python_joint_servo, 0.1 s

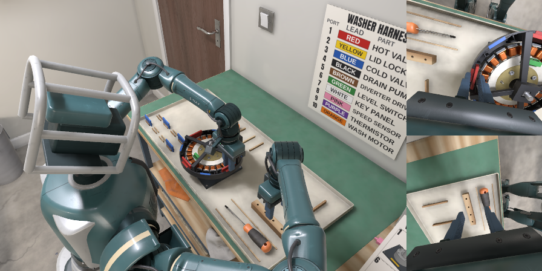R joints 128 53 -116 112 -67 86 -37, 407 -233 156, 0 1 -100, -100 -1 0, 46. L joints 110 16 -105 96 -71 80 -104, 430 15 99, 0 0 -100, -1 100 0, 18. Torso joints 333. Base. Camera 19 -561 878, 36 65 -67, 83 -55 -7
right.servo_j([2.236, 0.920, -2.031, 1.958, -1.172, 1.508, -0.650])
right.gripper.move(0.046)
left.servo_j([1.918, 0.282, -1.828, 1.670, -1.248, 1.391, -1.821])
left.gripper.move(0.018)
torso.move(0.333)
base.move(0.000, 0.000, 0.000)

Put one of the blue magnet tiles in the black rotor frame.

left.servo_j([1.945, 0.292, -1.806, 1.667, -1.221, 1.424, -1.821])
